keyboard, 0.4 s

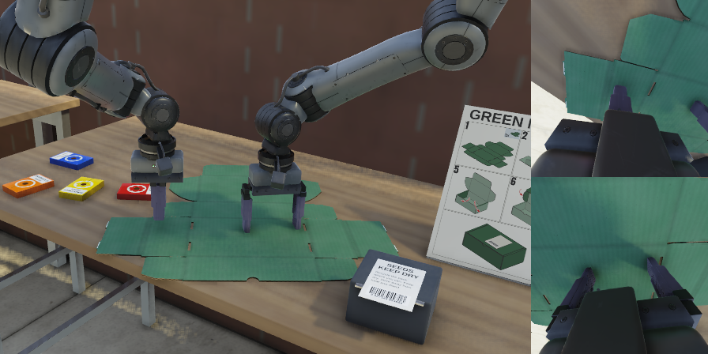R 38 510 973, 0 100 0, 97 0 22, 94. L -185 488 956, 0 100 0, 99 0 13, 0. Base. Camera 525, 2 39 92, 100 -5 0

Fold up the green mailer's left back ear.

L> a30 f7 w68 e4
